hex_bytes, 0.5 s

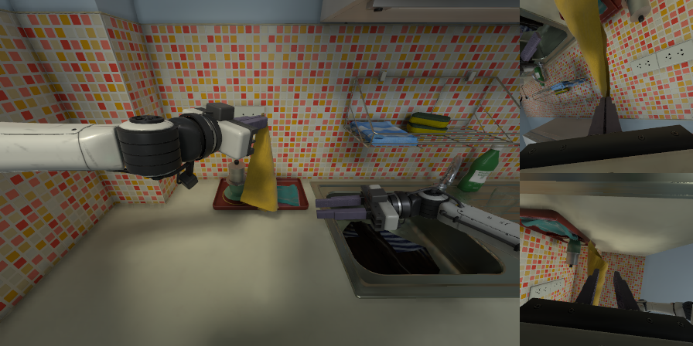R 171 360 395, -96 22 17, -17 0 -99, 35. L 1 125 431, 52 13 85, -84 -14 53, 2. Base. Head 0 32. Camera 497, 0 52 85, 100 0 0

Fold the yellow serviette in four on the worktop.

800800800800800800BAF7F58017AF67E9896F1FA4800800800800800
